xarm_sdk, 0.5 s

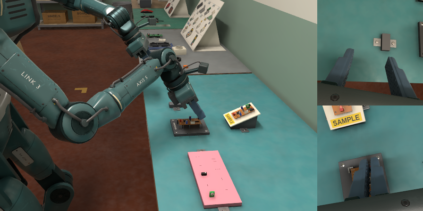R 584 -76 64, 56 -8 -83, -14 -99 0, 5. L 502 170 133, 57 -17 -81, -28 -96 1, 50. Base. Camera 279 -791 494, 21 86 -46, 97 -23 1
right.set_servo_cartesian([584.3, -76.0, 63.7, 179.9, -34.3, -8.1])
right.set_gripper_position(36)
left.set_servo_cartesian([501.6, 170.3, 133.1, 179.5, -36.3, -15.7])
left.set_gripper_position(386)
base.move(0.0, 0.0, 0.0)

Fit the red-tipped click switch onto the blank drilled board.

right.set_servo_cartesian([584.7, -67.3, 48.3, 180.2, -34.3, -8.1])
right.set_gripper_position(3)
left.set_servo_cartesian([501.6, 170.2, 133.4, 179.5, -36.3, -15.7])
